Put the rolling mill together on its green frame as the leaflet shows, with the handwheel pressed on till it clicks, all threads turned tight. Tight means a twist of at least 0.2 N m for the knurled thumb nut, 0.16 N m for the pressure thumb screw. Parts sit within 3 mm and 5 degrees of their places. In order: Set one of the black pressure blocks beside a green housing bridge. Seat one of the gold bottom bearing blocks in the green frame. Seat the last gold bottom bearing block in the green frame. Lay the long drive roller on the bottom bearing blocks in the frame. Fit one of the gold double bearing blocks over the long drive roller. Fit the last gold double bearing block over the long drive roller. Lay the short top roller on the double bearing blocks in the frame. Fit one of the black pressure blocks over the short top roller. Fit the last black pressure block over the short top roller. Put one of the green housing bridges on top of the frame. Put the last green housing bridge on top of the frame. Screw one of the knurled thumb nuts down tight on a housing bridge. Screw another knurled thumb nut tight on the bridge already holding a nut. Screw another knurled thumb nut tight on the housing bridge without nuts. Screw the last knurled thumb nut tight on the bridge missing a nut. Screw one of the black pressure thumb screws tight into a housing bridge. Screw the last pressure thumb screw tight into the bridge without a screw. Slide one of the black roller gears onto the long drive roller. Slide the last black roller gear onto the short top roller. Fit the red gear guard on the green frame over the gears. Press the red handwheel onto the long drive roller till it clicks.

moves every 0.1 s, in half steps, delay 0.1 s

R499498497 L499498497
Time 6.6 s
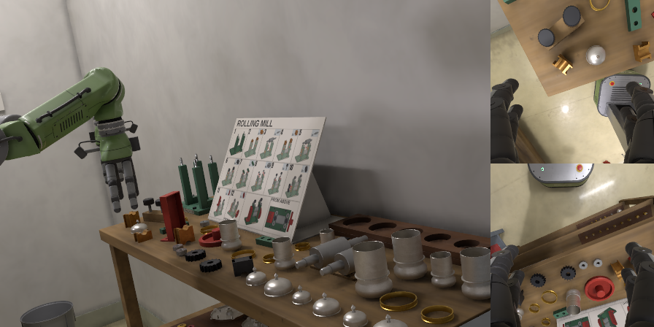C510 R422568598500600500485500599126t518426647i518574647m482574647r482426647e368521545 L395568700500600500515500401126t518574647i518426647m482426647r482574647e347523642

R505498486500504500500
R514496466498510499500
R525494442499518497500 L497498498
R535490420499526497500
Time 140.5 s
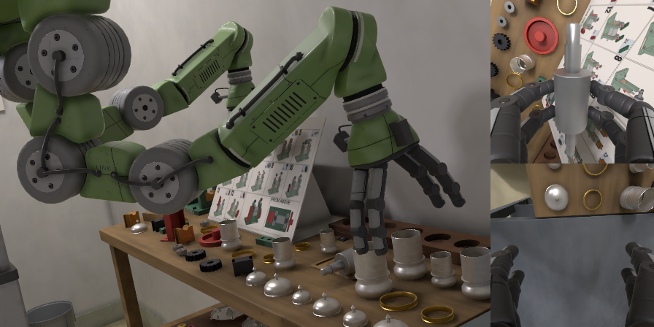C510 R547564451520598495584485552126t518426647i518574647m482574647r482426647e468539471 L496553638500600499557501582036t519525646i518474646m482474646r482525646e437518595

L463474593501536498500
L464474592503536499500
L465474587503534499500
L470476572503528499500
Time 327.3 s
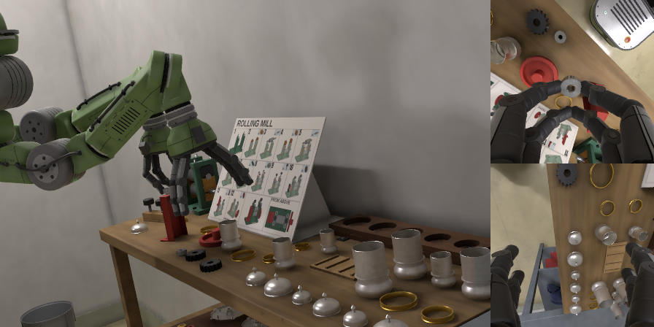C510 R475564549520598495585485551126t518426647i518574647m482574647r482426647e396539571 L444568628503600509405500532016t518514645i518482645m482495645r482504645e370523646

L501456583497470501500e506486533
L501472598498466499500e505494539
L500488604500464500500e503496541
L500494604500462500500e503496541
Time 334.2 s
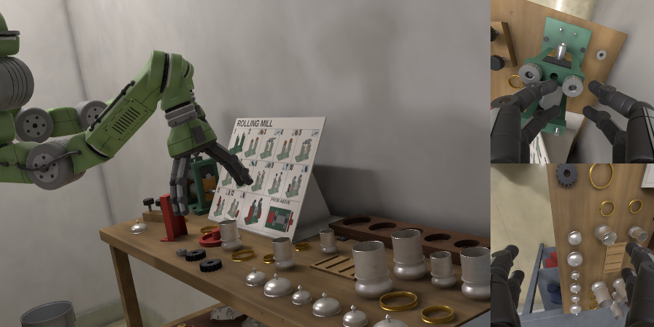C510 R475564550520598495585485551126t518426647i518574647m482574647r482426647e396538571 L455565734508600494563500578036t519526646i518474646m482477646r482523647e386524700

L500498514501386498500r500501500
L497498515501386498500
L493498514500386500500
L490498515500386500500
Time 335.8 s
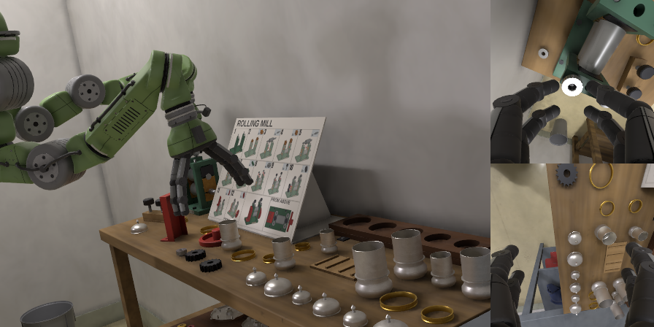C510 R475564550520598495585485551126t518426647i518574647m482574647r482426647e396538570 L447565739491599506446500416031t519524646i518476646m482477646r482523647e385506697

L497502501t500496500i500504500m500504500r500496500
L497502501500502500500t500496500i500504500m500504500r500496500
Lt500496500i500504500m500504500r500496500
L496500499500502500500t500501500i500504500m500504500r500496500
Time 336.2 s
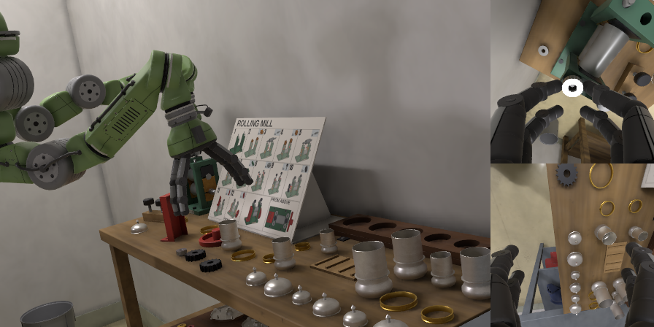C510 R475564550520598495585485551126t518426647i518574647m482574647r482426647e396538570 L447566738491599505451500413022t519519646i518481646m482482646r482518646e385506698

Li500499500m500504500r500496500
L497500501500502500500m500504500r500496500
Lm500504500r500496500
Lm500504500r500496500
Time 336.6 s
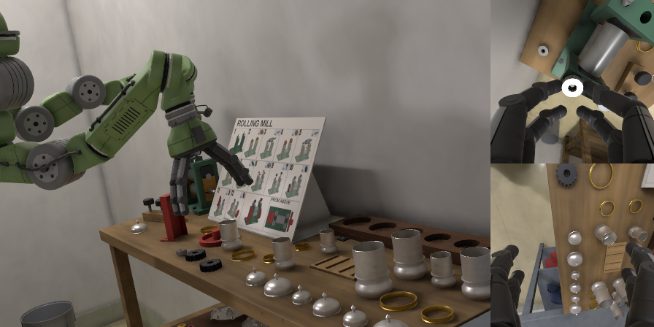C510 R475564550520598495585485551126t518426647i518574647m482574647r482426647e396538570 L447566739491599505450500414023t519520646i518481647m482486646r482513646e385506698

Lm500504500r500496500
L497500498500502500500m500504500r500496500
Lm500504500r500496500
Lm500505500r500495500
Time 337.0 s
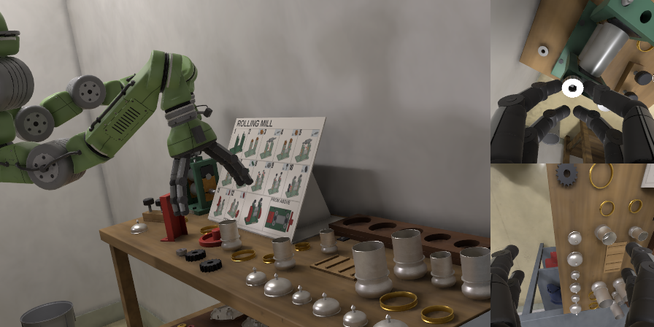C510 R475564550520598495585485551126t518426647i518574647m482574647r482426647e396538571 L447566738491599505449500414023t519520646i518480647m482491646r482509646e385506698

Lt500494499i500509498m500508497r500492497
Lt500480492i500528487m500526484r500474484
Lt500469483i500543473m500540468r500460468
L497498501t500467480i500546467m500543463r500457463
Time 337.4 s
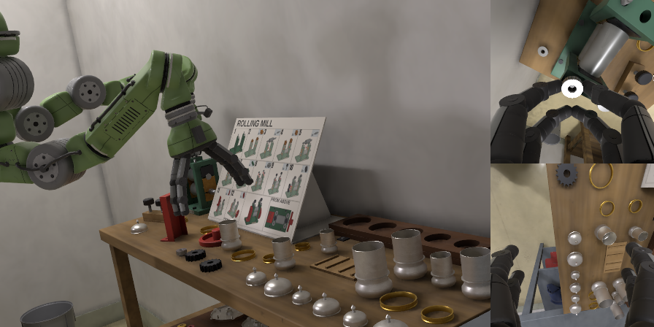C510 R475564550520598495585485551126t518426647i518574647m482574647r482426647e396538571 L447566738491599505449500414018t519517646i518483646m482494646r482505646e385506698

Re503498499 L499498502501520498500i500546468e502522501
L501496506501544498500m500542465
L504496508500574500500
L509496508500600500500t499468481
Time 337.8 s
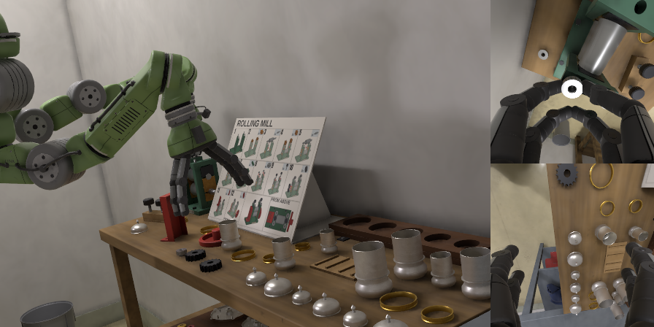C510 R475564550520598495585485551126t518426647i518574647m482574647r482426647e396538571 L448566739492599507436500423016t519515645i518483645m482495645r482504645e385510697

L510496507500612500500
L512496503500614500500
L512498501498616499500
L512498496498616499500
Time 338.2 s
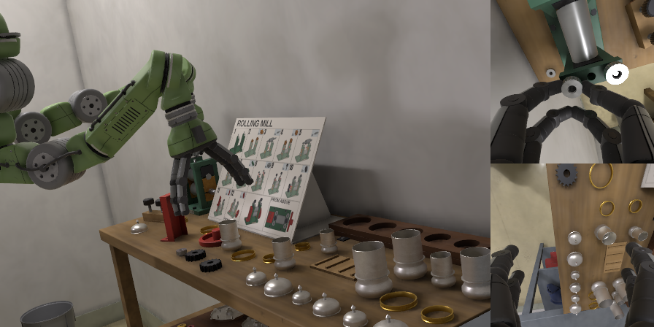C510 R475564550520598494585486551126t518426647i518574647m482574647r482426647e396538571 L451566741499599511400499491016t518516645i518484645m482495645r482504645e385516697

L512496493500614500500
L508496491500616500500
L508496488500616500500
L505498486500616500500
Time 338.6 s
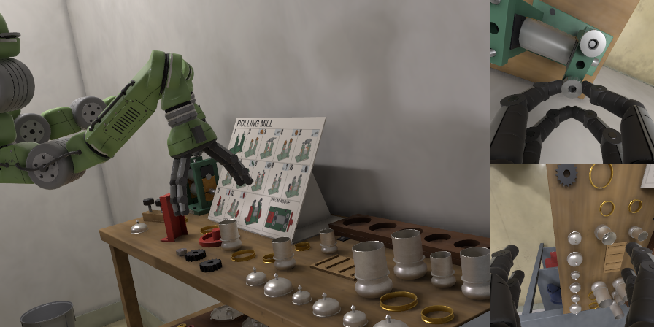C510 R475564550520598494585485551126t518426647i518574647m482574647r482426647e396538571 L454566739507599507429500570016t518515645i518483645m482495645r482504645e384521697

L500496486500616500500
L497496483500614500500
L494498484500614500500
L491498484500616500500
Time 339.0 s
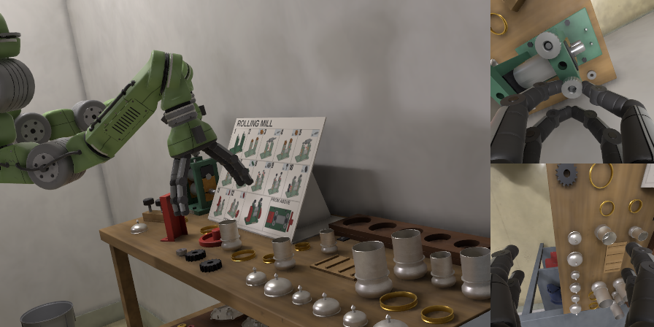C510 R475564550520598495585486551126t518426647i518574647m482574647r482426647e396538571 L456566736510599500506500600016t518515645i518484645m482495645r482504645e384524699

L487496487500616500500
L483496489499614502500t500472485i500541475m500538472r500462471
L484498492499596502500t500488495i500519493m500518491r500482491
L486496495500572500500t500501500i500500501m500500501r500500501
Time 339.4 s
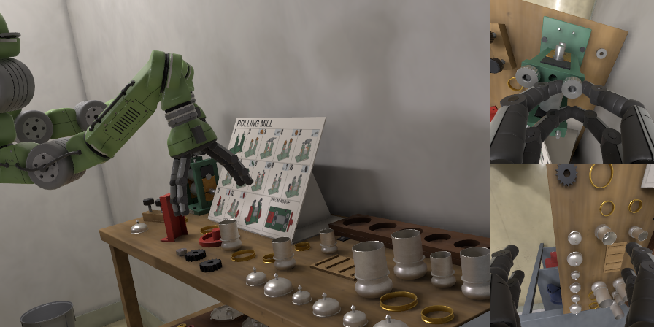C510 R475564550520598495585485551126t518426647i518574647m482574647r482426647e396538571 L454566733506599492580500560016t518516645i518484645m482495645r482504645e385524700

L489496498500542500500i500499500m500499500r500501500
L494498498500518500500t500501499i500499499m500499499r500501499
L496496499t500501499i500498499m500499499r500501499
L497494501500496500500t500503499i500496499m500496499r500504499
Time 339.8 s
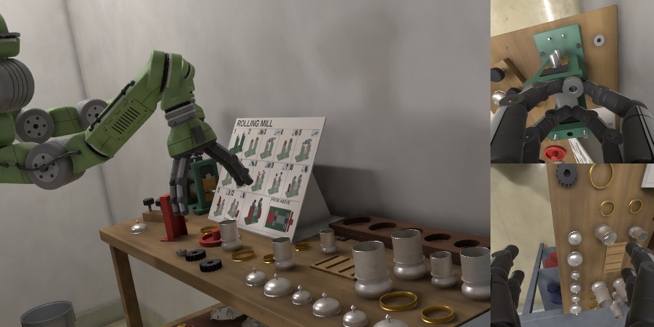C510 R475564550520598495585485551126t518426647i518574647m482574647r482426647e396538571 L452566732503599490596500528021t518519646i518482646m482493646r482507646e386523700

L500494500500478500500t500508500i500492500m500486500r500514500
L503496502500454500500t500508501i500494501m500485501r500516501
L505498503500424500500t500504501i500498501
L507498507500400500500t500499501m500494501
